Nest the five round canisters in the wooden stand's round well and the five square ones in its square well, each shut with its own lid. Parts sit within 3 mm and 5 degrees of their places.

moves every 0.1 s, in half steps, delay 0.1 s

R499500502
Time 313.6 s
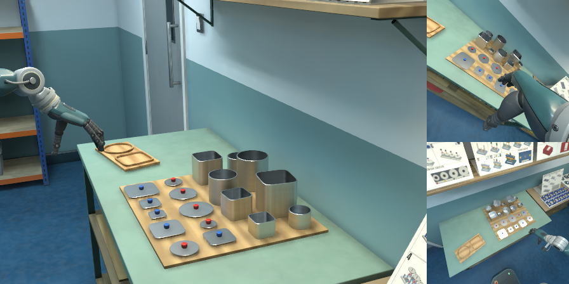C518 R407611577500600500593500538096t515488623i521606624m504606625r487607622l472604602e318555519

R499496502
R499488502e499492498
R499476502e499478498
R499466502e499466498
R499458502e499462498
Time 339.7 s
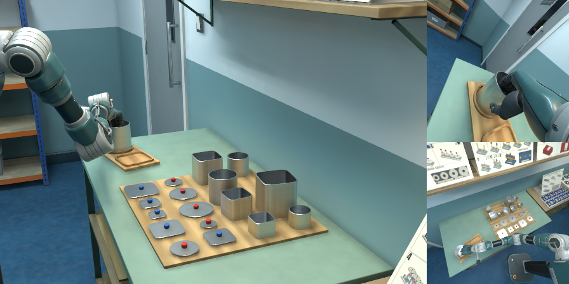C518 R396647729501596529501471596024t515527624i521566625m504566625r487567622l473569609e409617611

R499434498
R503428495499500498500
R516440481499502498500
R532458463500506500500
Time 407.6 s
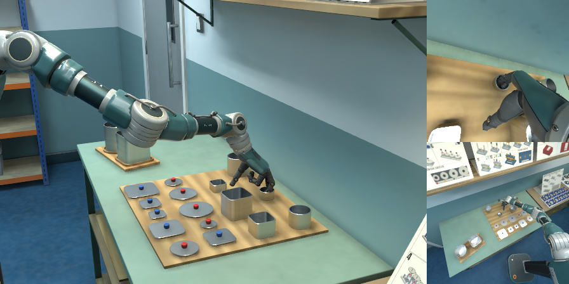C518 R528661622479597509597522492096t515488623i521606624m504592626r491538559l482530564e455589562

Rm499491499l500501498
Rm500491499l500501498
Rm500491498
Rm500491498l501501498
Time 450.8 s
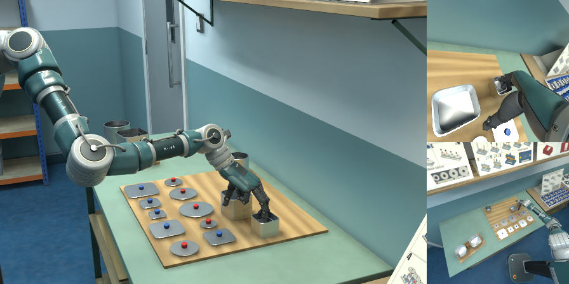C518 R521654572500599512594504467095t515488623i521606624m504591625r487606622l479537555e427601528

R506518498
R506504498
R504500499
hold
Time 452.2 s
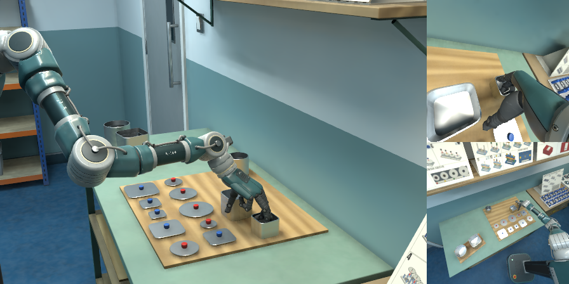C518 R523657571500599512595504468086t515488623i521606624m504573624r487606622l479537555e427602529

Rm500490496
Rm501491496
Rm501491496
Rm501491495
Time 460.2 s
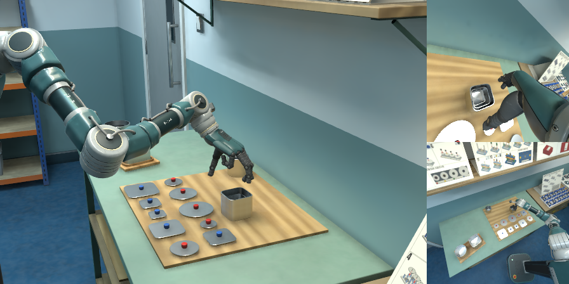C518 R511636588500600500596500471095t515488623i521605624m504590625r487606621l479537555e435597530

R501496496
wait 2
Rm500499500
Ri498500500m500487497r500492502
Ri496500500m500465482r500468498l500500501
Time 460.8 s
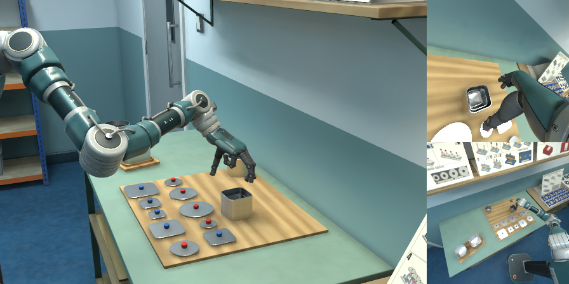C518 R512635587500600500596500471095t515488623i521605624m504591625r487606621l479537555e435596530

Ri495500500m501459463r502441474l500501503
Ri496500500m502469454r503445449l500501504
Rr504469452l500501504
hold
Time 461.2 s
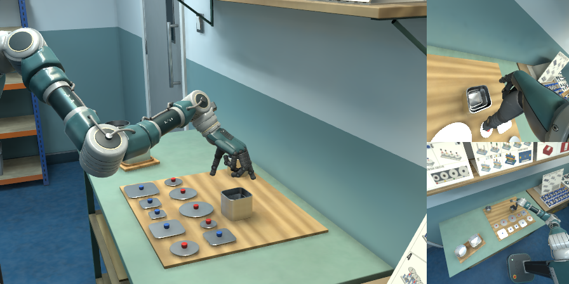C518 R512635587500600500596500471073t515488623i516605624m505547589r489547597l479538557e435596530

Rr500499492
Rr500499497
Rt500506502i500494502r500501496
R493496496500498500500t500512501i500488501r500501497
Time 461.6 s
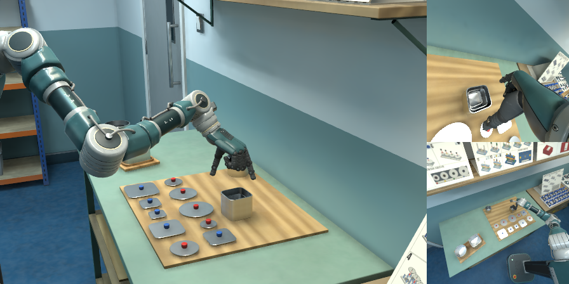C518 R512635587500600500596500471071t515488623i515605624m506544575r490539569l479539559e435596530

R483492490500496500500t500515501i500485501
R470506481500490500500i500489500
R458526472500484500500t499510500i499490500
R447546464499480498500t499512500i499488500
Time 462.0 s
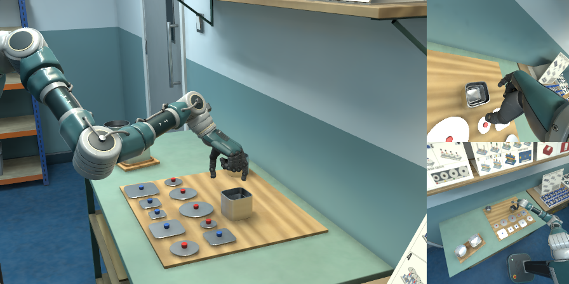C518 R508636584500600500597500476048t516503624i515589625m506544575r490540567l479539559e432596526

R445556463499474498500t500513500i500489500e435498449
R448562466500474500500t500510500i500489500e437500456
R458562472500478500500t500509500i500489500e434520478
R471552485500484500500t500509500i500495500e448528497
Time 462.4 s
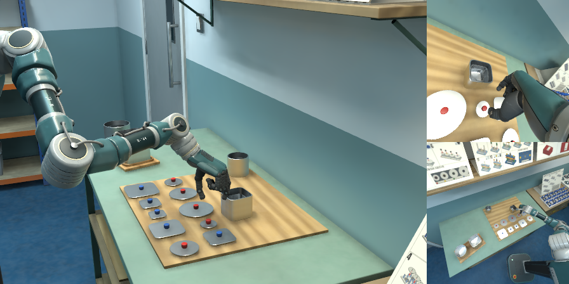C518 R497648576501600500600499494028t515517625i515575626m506544575r490540566l479539559e418597516

R484538494500490500500t500504500i500497500e471516501
R494522500t501505499i501491499m500500499r500500499l500501499e492504500
R498510499t500501500i500498500m500499500l500501500
R498502501t500504499i500496499
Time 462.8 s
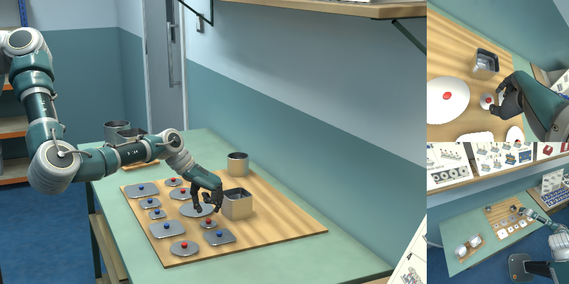C518 R495655575501600500600499500016t515524624i515567625m506544574r490540566l479539559e410600515

Rt500501500i500502500l500500501
Ri500501500
Rm500501500
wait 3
R499498504
hold
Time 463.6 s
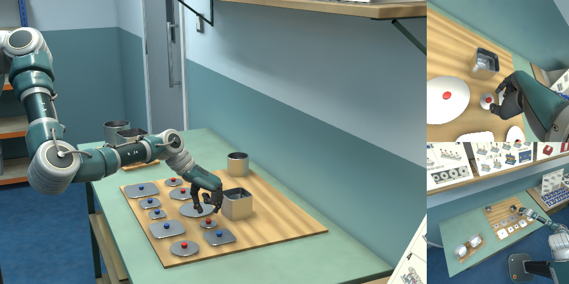C518 R495655575501600500600499500015t515525624i516568625m506544574r490540566l478539560e410601515

R499500502
hold
hold
R499506502500498500500
R497516503
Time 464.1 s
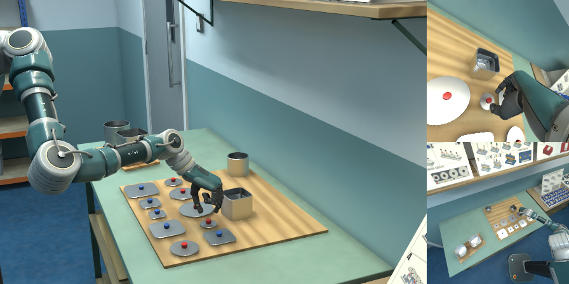C518 R495656575501600500600499500015t515525624i516568625m506544574r490540566l478539560e410601516

R497524503
R496530501502500499500
R498526501
R499518502
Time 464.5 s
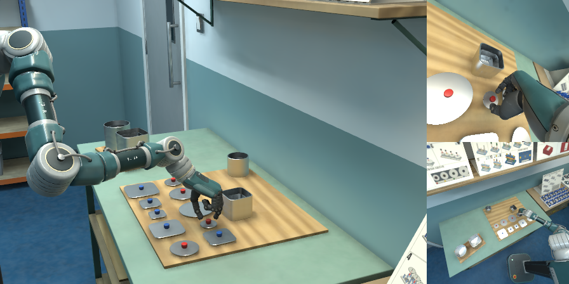C518 R495661575501600501600499501015t515525624i516568625m506544574r490540566l478539560e409602517

R499510502
hold
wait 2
Rt500505500i500496500
hold
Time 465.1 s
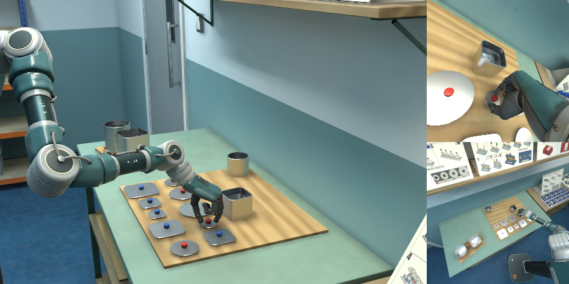C518 R495663575501600501600499501015t515525624i516568625m506544574r490540566l478539560e409603518

R498500501i500496500
Rt500504500i500496500
Ri500496500
Rt500503500i500495500
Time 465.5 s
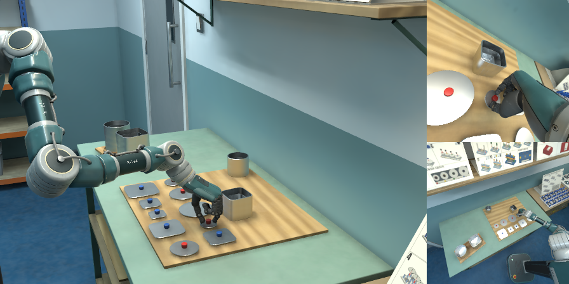C518 R495663575501600501600499501008t515531624i516564625m506544574r490540566l478539560e409603517

Rt500504500i500495500
Rt499500500i500499500
Rt500504498i501495498m500500499l500500499
Rt501509497i502491496m500500497r500500497l500500497
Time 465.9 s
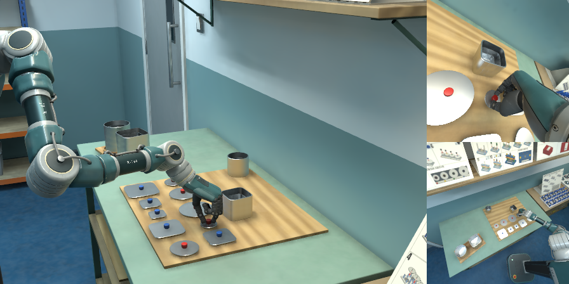C518 R495663575501600501600499501004t515533625i515561626m506544575r490540566l478539560e409603517

Rt502513496i502488496l501500497
Rm500500497r500500497
Rm500500497r500500497l501501498
Rm500500497l501501498
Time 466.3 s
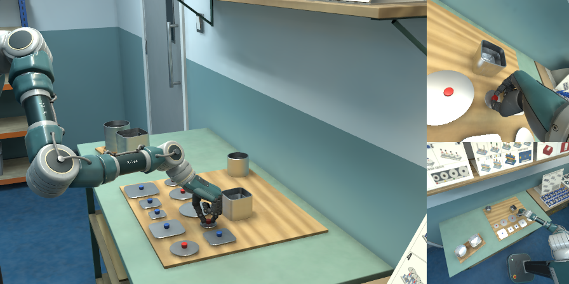C518 R495663575501600501600499501003t515534624i516559625m506544572r490540563l479539557e409603517

Rm500500497r500500497l500500498
Rm500500497r500500497l500500498
hold
R499490502m500500497r500501497l500501498
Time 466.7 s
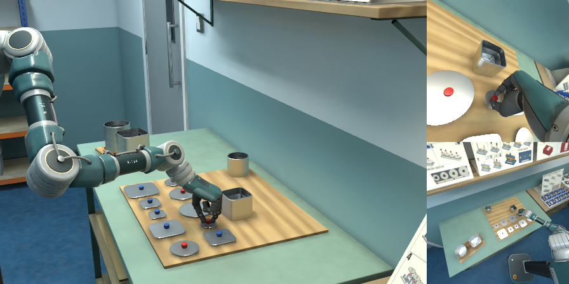C518 R495663575501600501600499501003t515534624i516559625m506544567r490540559l479540554e409603517

R499472504500498500500
R501450512500496500500m500500497l500501498
R504428522498494501500
R510420545500490500500m500501498r499501499l500501499e550474502
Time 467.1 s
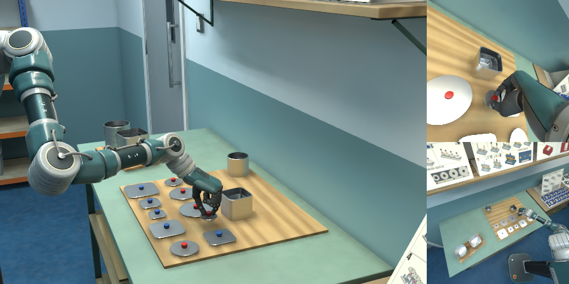C518 R495656576501600501600499503003t515534624i516559625m506544564r490541557l478541552e410601516

R517428572500488500500e567480520
R522448593500486500500e577492542
R525470605500486500500r500502499e577500559
R526486609500484500500e573502568
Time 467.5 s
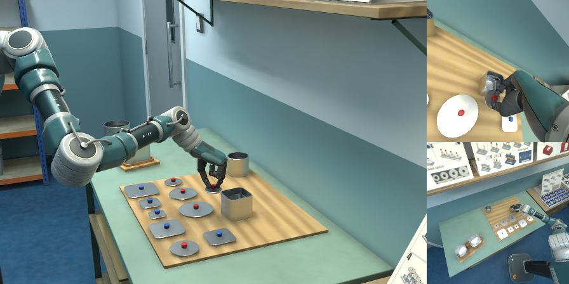C518 R499643592501600501599499512003t515534624i516559625m506545563r490542556l478542551e422598520

R527492611500484500500e570500573
R527494611500484500500e568496578
R526494609500484500500e564492579
R526494609499482498500e558488582
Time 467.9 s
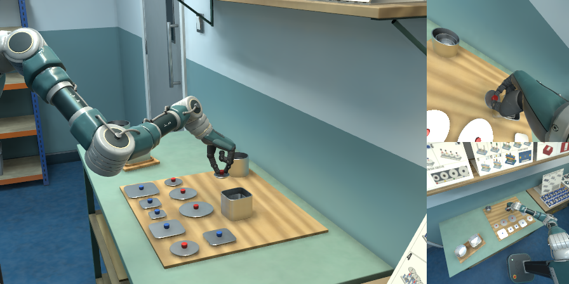C518 R505641616500600500597500524003t515534624i516559625m506545563r490543555l478542551e437598535

R524496609500482500500e553484585
R525496611502484499500e550480588
R526496609502484499500
R524496609502486499500
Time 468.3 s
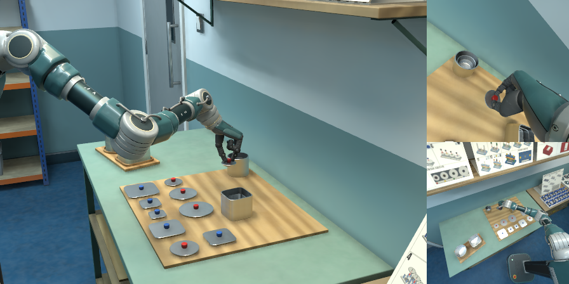C518 R511641639500600500593500536003t515534624i516559625m506545563r490543555l478542551e449594553

R524496609502486499500
R523498606502488499500
R523502597501490498500
R516508578501492498500
